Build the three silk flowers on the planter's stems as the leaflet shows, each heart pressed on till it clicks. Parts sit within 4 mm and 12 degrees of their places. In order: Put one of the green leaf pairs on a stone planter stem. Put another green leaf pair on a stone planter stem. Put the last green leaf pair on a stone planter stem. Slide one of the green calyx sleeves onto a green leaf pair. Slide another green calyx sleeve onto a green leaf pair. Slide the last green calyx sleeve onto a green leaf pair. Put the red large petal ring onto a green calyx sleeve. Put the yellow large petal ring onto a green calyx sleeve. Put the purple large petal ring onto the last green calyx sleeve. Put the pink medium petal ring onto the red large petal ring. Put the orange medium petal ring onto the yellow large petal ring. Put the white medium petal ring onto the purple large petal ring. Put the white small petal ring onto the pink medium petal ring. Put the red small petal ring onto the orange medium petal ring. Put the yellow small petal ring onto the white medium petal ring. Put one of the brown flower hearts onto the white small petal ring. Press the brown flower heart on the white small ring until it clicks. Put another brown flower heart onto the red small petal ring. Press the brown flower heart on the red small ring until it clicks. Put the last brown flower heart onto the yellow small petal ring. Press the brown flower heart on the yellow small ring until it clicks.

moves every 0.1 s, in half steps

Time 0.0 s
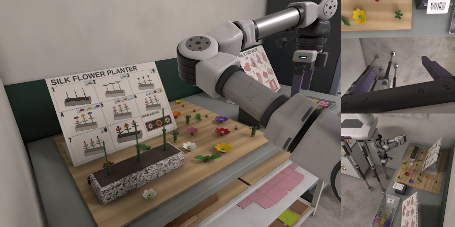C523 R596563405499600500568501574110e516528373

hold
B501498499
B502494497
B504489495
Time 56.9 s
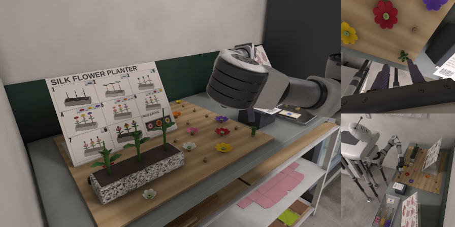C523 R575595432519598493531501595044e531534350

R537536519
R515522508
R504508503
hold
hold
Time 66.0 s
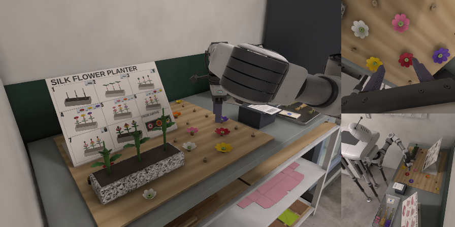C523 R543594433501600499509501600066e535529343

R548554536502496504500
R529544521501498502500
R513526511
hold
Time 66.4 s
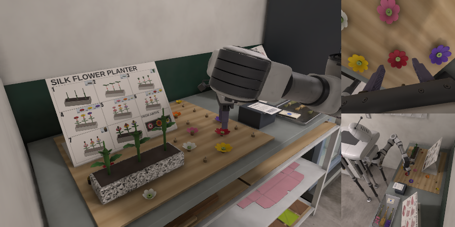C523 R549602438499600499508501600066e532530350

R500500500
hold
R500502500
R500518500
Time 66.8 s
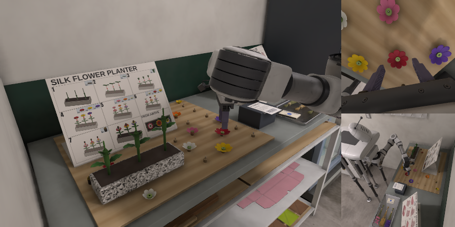C523 R549602438500600499508501600066e532531350

R499534498
R499540498
R500538500
R501524502
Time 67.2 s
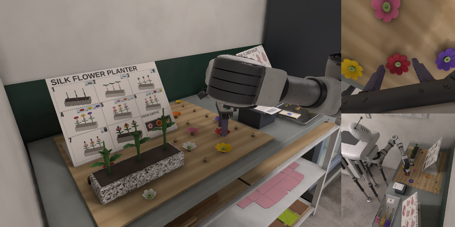C523 R549610438500600499508501600066e530534351

R500508500
hold
R499498498500500500497
R500500500500500500496
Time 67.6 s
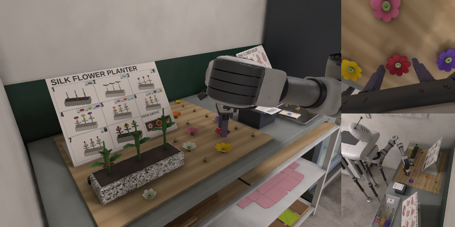C523 R549610437500600499508501600066e530535351

R500500500
R500500500500500500497
hold
R500500500500500500497
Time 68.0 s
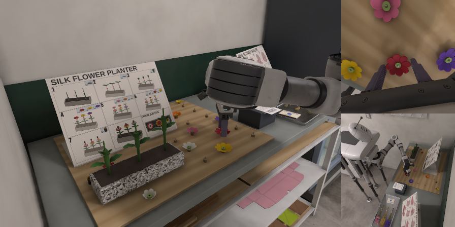C523 R549610437500600499508501600057e530535351

hold
R500500500500500500497
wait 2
R500498500500500500496
R500484500500500500508
R496468500
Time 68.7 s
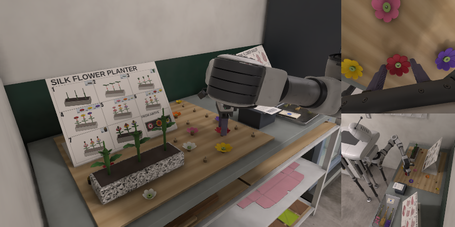C523 R549608438500600499508501600057e530534351

R476456497
R450450494
R424452492
R407458489
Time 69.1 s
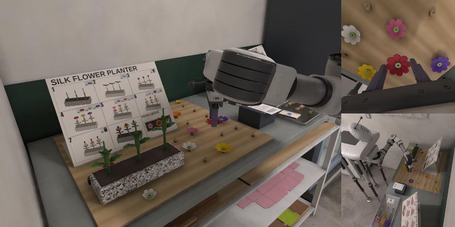C523 R537598436500600499508501600057e533531347

R400464489
R398468490
R405474490
R413478488
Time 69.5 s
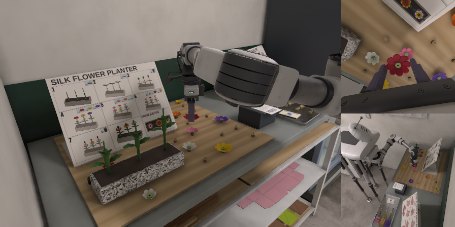C523 R516592434500600499508501600057e533531346

R410478483
R403474478
R400472468
R405470459
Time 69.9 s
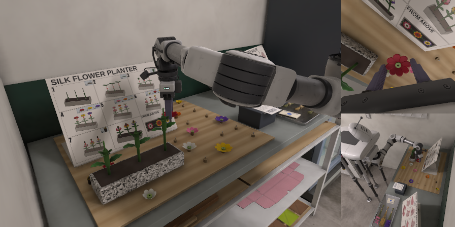C523 R496586429500600499508501600057e533532347

R412470446
R416470437
R424470427
R433470422
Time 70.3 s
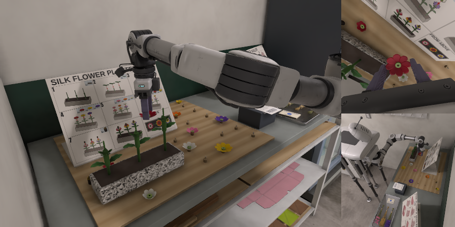C523 R478580415500600499508501600057e533532345

R444472417
R452474415
R459476415
R463478415
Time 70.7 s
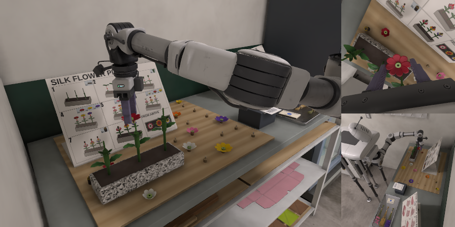C523 R468574397500600499508501600057e536531340

R465478410
R464480404500500500500
R461484403
R463492406
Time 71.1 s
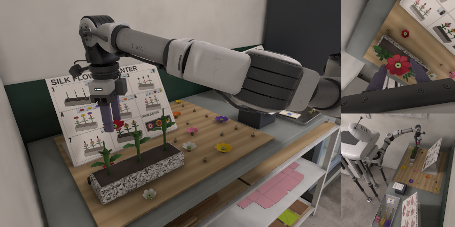C523 R460570377501600500508500600057e538530336

R471506427
R482516451
R490514476
hold
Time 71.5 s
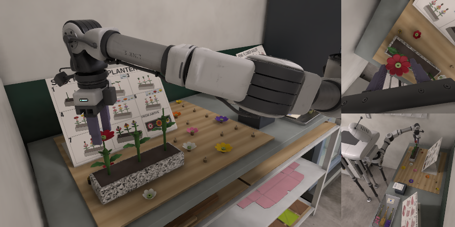C523 R457573368501600499508501600057e539532334

hold
R501500502
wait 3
R498502501
R498506501
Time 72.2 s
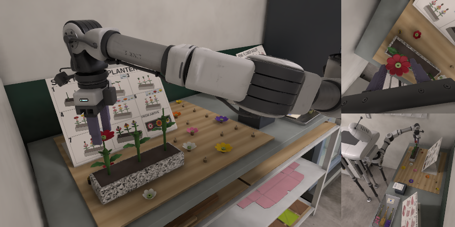C523 R457573368500600499508501600057e538532335

R500510500
R500510500
R500510500
R500508500
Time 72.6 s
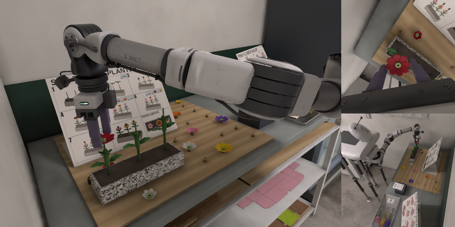C523 R457575368500600499508501600057e538533334

hold
R500502500
hold
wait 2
R500510500
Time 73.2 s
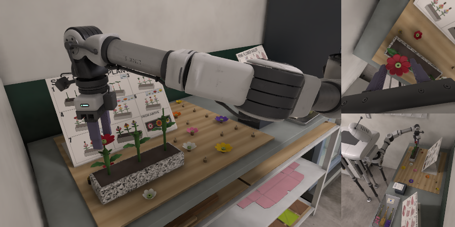C523 R457576368500600499508501600057e538533334

R501522502
R500528500
R500524500500500500510
R500514500500500500509
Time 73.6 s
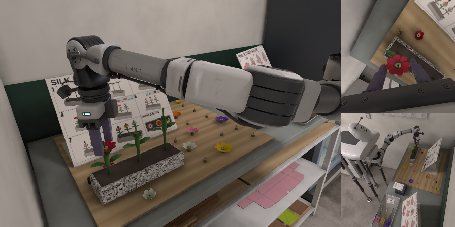C523 R457581368501600499508501600057e538536333

hold
hold
hold
R500492500
R500482500
